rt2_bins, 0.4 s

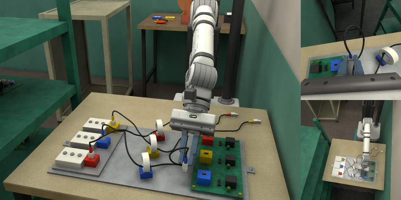R 773 27 69, 71 -6 -70, -8 -100 0, 13. Base. Camera 1337 72 519, -87 -21 -45, -23 97 0

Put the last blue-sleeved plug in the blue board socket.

0 125 157 126 128 128 142 255 128 128 128
